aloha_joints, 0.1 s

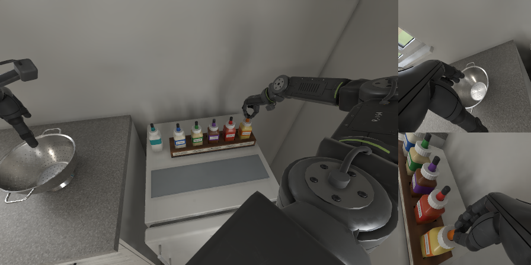R joints 77 95 -104 78 126 -34 -48, 404 -607 172, 0 0 -100, 99 15 0, 7, tips 13 28 104, 20 45 105, 5 49 106, -8 34 50, -18 33 45. L joints 135 23 -116 107 -89 66 -98, 510 31 448, 0 0 -100, -100 0 0, 81, tips 13 10 103, 18 -89 104, 3 -90 105, -11 -90 102, -24 -88 86. Torso joints 870. Base. Head -42 47. Camera 113 -56 690, 51 -45 -73, -67 -75 0
[2.356, 0.401, -2.023, 1.859, -1.556, 1.155, -1.715, 1.00, 0.013, 0.010, 0.103, 0.018, -0.089, 0.104, 0.003, -0.090, 0.105, -0.011, -0.090, 0.102, -0.024, -0.088, 0.086, 1.342, 1.664, -1.807, 1.365, 2.208, -0.596, -0.830, 0.08, 0.013, 0.028, 0.104, 0.020, 0.045, 0.105, 0.005, 0.049, 0.106, -0.008, 0.034, 0.050, -0.018, 0.033, 0.045, 0.870, 0.000, 0.000, 0.000, -0.728, 0.819]

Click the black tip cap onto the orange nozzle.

[2.356, 0.400, -2.023, 1.859, -1.556, 1.155, -1.715, 1.00, 0.013, 0.010, 0.103, 0.018, -0.089, 0.104, 0.003, -0.090, 0.105, -0.011, -0.090, 0.102, -0.024, -0.088, 0.086, 1.346, 1.665, -1.802, 1.362, 2.209, -0.610, -0.839, 0.13, 0.013, 0.026, 0.104, 0.020, 0.047, 0.105, 0.005, 0.051, 0.106, -0.008, 0.034, 0.051, -0.018, 0.033, 0.046, 0.870, 0.000, 0.000, 0.000, -0.726, 0.818]
